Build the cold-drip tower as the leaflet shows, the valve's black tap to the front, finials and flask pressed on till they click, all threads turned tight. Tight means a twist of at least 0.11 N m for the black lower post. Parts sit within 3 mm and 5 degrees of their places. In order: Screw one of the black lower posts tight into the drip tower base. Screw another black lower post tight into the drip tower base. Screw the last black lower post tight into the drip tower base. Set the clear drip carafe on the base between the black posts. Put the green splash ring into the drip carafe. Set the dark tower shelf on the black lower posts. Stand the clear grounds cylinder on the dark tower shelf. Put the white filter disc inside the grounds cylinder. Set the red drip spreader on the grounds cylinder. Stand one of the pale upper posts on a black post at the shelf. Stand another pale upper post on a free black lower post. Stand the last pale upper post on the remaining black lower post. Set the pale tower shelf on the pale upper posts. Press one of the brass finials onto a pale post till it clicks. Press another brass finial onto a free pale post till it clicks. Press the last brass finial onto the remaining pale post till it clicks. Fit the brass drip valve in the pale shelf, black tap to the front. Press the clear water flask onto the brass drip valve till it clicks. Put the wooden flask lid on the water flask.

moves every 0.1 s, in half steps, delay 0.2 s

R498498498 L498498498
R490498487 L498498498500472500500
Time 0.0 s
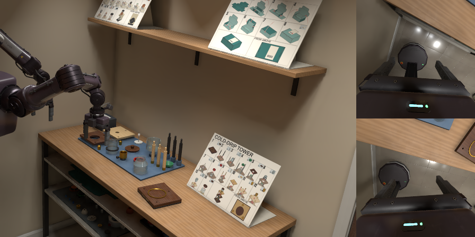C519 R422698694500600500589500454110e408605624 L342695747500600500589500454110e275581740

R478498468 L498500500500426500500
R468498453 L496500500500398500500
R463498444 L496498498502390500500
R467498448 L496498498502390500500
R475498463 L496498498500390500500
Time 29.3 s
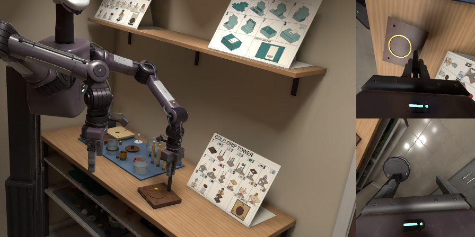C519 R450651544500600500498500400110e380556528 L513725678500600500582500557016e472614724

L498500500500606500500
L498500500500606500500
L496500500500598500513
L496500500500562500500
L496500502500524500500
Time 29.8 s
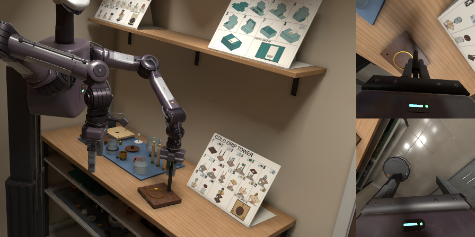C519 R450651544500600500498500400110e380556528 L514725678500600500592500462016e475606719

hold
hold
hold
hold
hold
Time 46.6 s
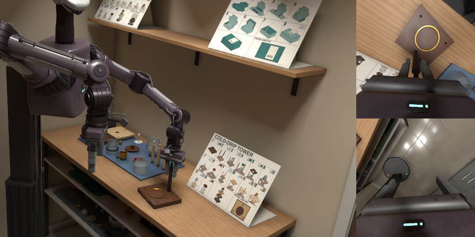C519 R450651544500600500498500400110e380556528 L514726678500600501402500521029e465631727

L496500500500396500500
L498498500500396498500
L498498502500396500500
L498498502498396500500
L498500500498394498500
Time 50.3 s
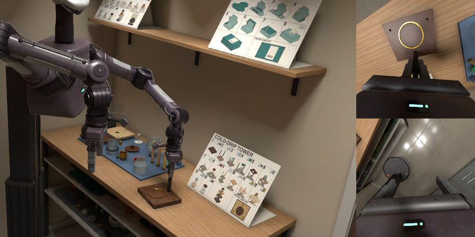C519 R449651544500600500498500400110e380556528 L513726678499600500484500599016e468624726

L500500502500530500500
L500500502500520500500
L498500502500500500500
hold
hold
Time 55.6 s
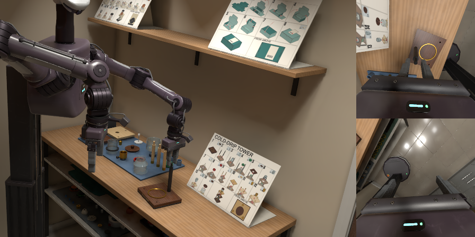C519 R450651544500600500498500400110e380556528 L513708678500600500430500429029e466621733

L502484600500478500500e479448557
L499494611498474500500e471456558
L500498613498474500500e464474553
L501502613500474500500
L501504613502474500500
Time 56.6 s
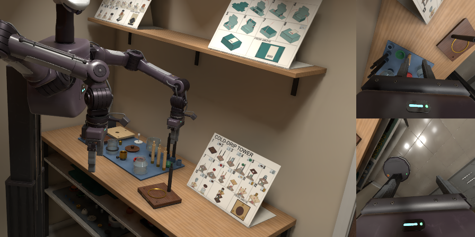C519 R450651544500600500498500400110e380556528 L515704732499600499466499406034e450609757

L501504605502476500500
L501502593500478500500e504496498
L501502572500482500500
L500500550502488500500
L497500529502494500500
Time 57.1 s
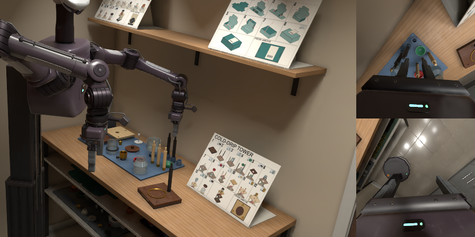C519 R450651544500600500498500400110e380556528 L516705759500600499486499401034e447609759

L497500510
hold
hold
hold
hold
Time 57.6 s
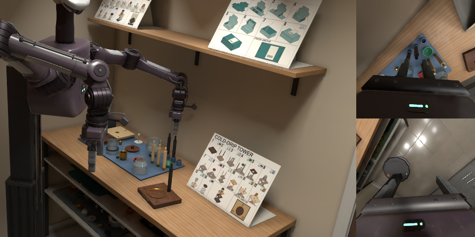C519 R450651544500600500498500400110e380556528 L517706766500600500492500400034e448609759

hold
L498498496
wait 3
L498514498
L500530498
L502548498
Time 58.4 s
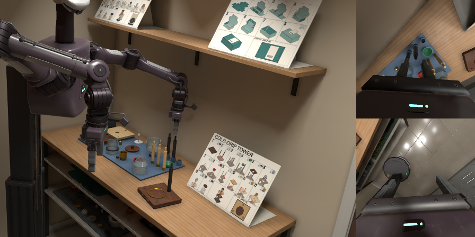C519 R450651544500600500498500400110e380556528 L517706766500600500492500400034e448609759

L500562498
L498562498
L498554500
L498540500
L496526498
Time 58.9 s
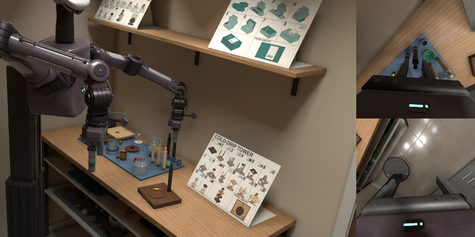C519 R450651544500600500498500400110e380556528 L517720765500600500492500400034e452616754

L496512498
hold
hold
L498496498500500500466
hold
L498498498
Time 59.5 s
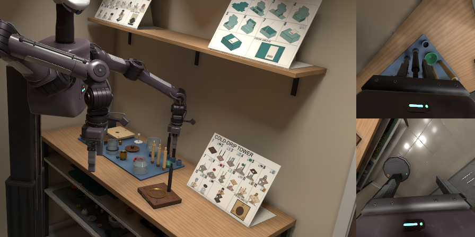C519 R450651544500600500498500400110e380556528 L517727766500600500492500400034e454620750

hold
hold
hold
hold
L498498500
hold
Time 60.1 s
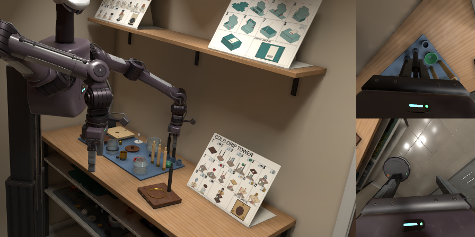C519 R450651544500600500498500400110e380556528 L517727765500600500492500400016e454620750

hold
L498474498
L498446498
L496420497
L492404487500502500500e478448535
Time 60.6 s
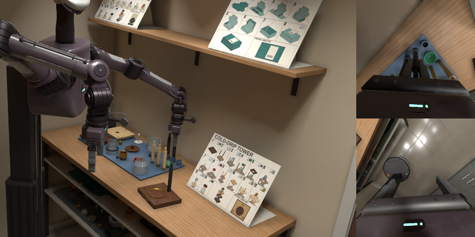C519 R450651544500600500498500400110e380556528 L517721765500600500492500400016e452617753

L492400469500506500500
L490408447500510500500
L487426427500512500500
L485444413500514500500
L486460403500516500500e510480497
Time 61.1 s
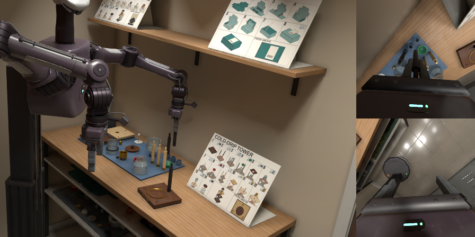C519 R449651544500600500498500400110e380556528 L515697755501600500485501401016e445606762

L486474397498516500500e521476489
L483484395498516502500e528478483
L483492395500516500500e534484478
L483496395500518500500e537476473
Re506504499 L483496393498518500500e542466465
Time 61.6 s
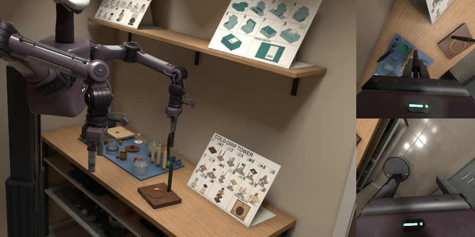C519 R450651544500600500498500400110e381556528 L511690727500600501470501405016e449600759

L483496395498518500500e544472460
L483496395500518500500e545486456
L484498397500516500500e545500452
L483496395498516500500e546494444
L483498395500518500500e547484438
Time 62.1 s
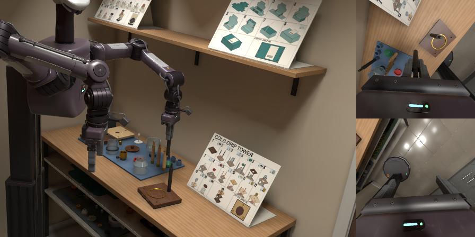C519 R450651544500600500498500400110e380556528 L507690698500600500455500411016e460595748

L483500395500518500500e548488428
L484510397500516500500e543504426
L484522401498516500500e538516427
L485538407498516500500
L488552417500514500500
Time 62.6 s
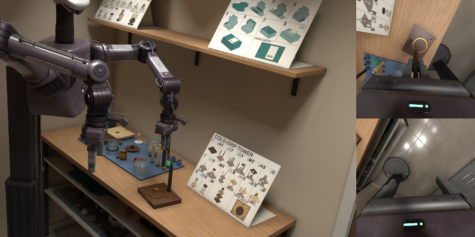C519 R450651544500600500498500400110e380556528 L503692669500600500441500419016e472594729

L490570433500512498500
L492582451498510498500
L492582471
L494574487500502500500
L498556496
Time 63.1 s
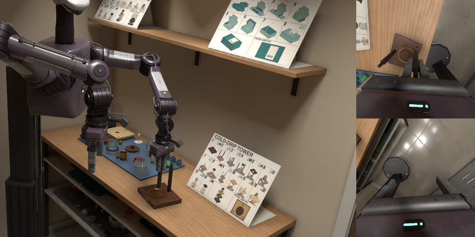C519 R450651543500600500498500400110e380556528 L501712651500600500433500426016e477607712

L498536500
L498516502
hold
hold
hold
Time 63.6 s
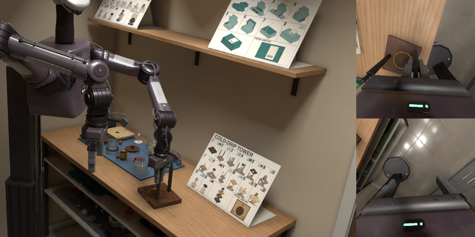C519 R450651544500600500498500400110e380556528 L500721651500600500433500426016e476612709

hold
L498498504
hold
L498498504
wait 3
L496500502
L492502503
L493506505500502498500
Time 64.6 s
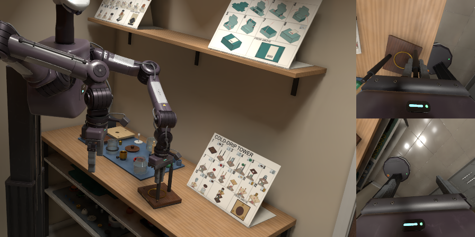C519 R450651544500600500498500400110e380556528 L501721651500600500433500426016e476612709

L497508504
L496508502
L498506502
L498506502
L496508502
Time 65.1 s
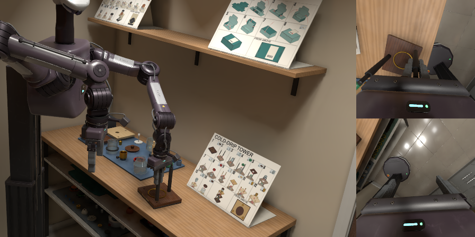C519 R450651544500600500498500400110e380556528 L500723651501600500432501426016e476613709

L496506502
hold
hold
L497504504500500500500
hold
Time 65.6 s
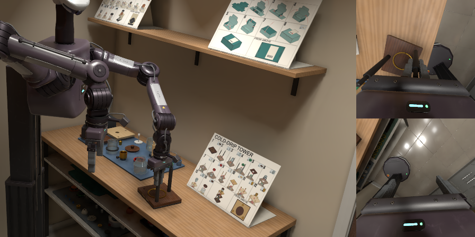C519 R449651544500600500498500400110e380556528 L500724651500600500432500426016e476614709

hold
L496504502500544500500
L496504502500590500500e506476481
L496504502500606500500
L494504503500608500500e507466475
L494504503500608500500
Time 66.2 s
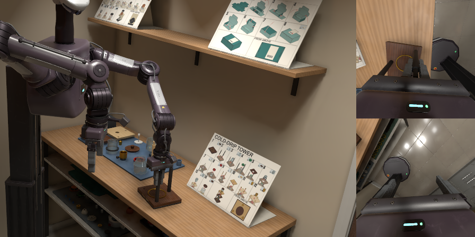C519 R450651544500600500498500400110e380556528 L500724651500600500408500461016e477610706

L494504503500608500500e502488486
L494504503500608500500e500504496
L494504503500608500500e500512498
L494504503500608500500e500506496
L493504505500608500500e501504494
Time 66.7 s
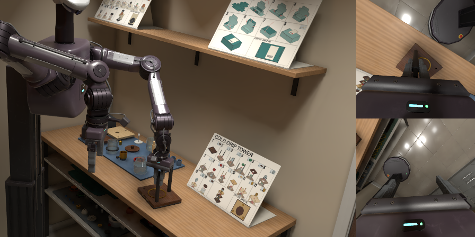C519 R450651543500600500498500400110e380556528 L500724651500600500413500549016e478605704

L493504505502608500500e499500494
L493504505502608500500e500506496
L493504505500608500500e500508498
L493504505500608500500e500504496
L493506505500608498500e501506494
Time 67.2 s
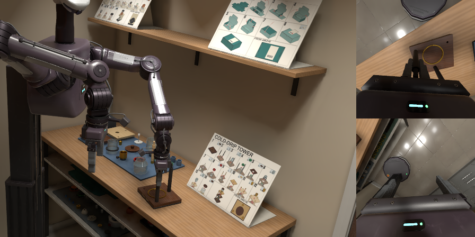C519 R450651543500600500498500400110e380556528 L500724651500600500505500600016e478606704

L493506505500608498500e501504494
L493506505500608498500e500504498
L493506507500608498500e500508500
L495506507500608498500e500512500
L495506507500608500500e500506496
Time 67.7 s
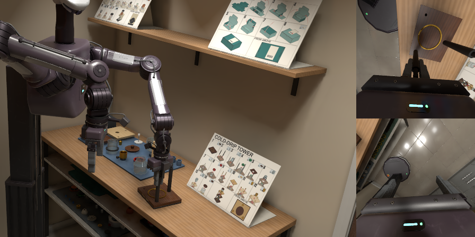C519 R450651543500600500498500400110e380556528 L500724651500600500587500549016e478605703

L495506507500608500500e500502496
L495506507500608500500e500502496
L495506507500608500500e501494490
L495506507500600500513
L495506507500566500500
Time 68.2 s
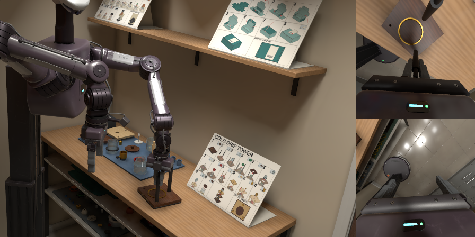C519 R449651543500600500498500400110e380556528 L500724651500600500592500461016e478605703

L495506507500526500500
hold
hold
hold
hold
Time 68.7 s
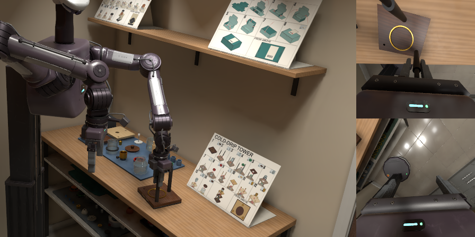C519 R450651544500600500498500400110e380556528 L500725652500600500562500422029e478602700

hold
hold
hold
hold
L498498502500456500500
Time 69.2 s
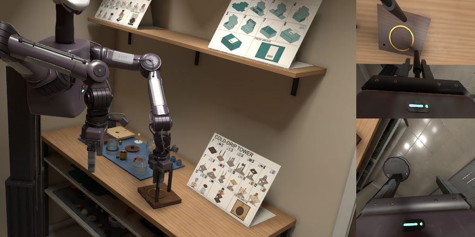C519 R450651543500600500498500400110e380556528 L500725651500600500563500422029e478602700

L498498502500412498500
L498500502500396500500
L498500502498394500500
L498498502500394500500
L498498502500396500500
